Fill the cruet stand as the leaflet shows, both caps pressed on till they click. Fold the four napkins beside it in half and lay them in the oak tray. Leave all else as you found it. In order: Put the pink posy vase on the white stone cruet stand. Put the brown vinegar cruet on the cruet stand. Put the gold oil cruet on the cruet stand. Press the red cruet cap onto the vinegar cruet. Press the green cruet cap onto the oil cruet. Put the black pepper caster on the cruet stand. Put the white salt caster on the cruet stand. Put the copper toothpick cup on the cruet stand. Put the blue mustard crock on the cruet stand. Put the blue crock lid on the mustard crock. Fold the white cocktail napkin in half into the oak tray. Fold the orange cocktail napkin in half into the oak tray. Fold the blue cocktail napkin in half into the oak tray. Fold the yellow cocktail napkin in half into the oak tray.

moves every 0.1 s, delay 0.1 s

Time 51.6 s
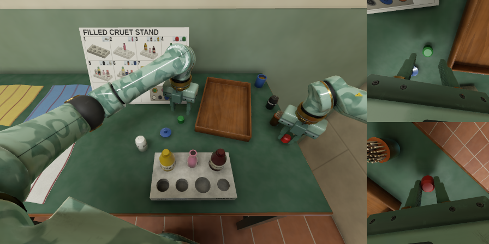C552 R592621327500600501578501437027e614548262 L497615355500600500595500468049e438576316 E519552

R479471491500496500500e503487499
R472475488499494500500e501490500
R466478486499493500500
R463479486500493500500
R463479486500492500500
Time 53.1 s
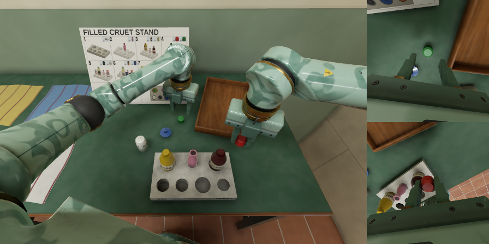C552 R536595307500600500594500465027e600534275 L497615355500600500595500468049e438576316 E519552

R474502491
R483505494500499500500e489508507
R492506497500499500500
R498505499
hold
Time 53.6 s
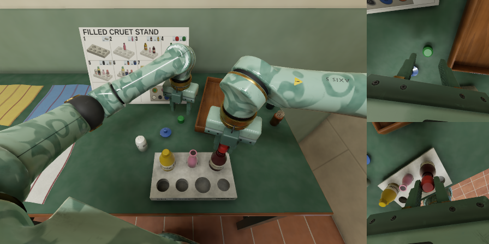C552 R528597304500600500595500467027e595536278 L497615355500600500595500468049e438575316 E519552

hold
R500500500
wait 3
R500500499
R500502499
R500503499
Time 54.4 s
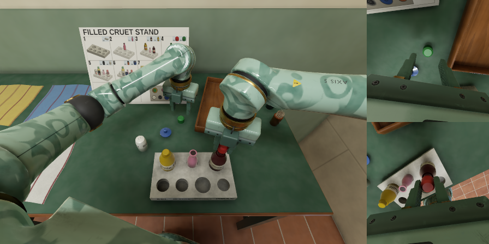C552 R528598304500600500594500467027e595537278 L497615355500600500595500468049e438575316 E519552

R500504500
R500505500
R500505499
R499505499
R499505499
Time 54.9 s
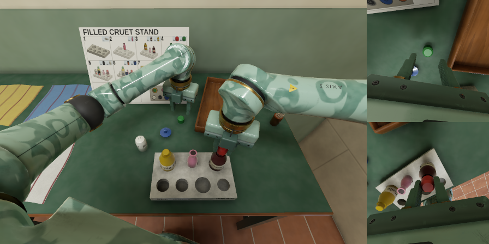C552 R528600304500600500594500467027e595538278 L497615355500600500595500468049e438575316 E519552

R500507500
R500506500
R500503500
R500502499
hold
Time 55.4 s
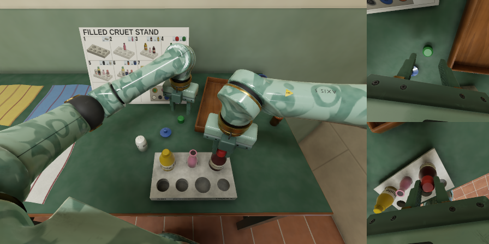C552 R528603304500600500594500467027e594540278 L497615355500600500595500468049e438575317 E519552

hold
R500503500
R500504500
hold
R500505500
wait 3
R501505500
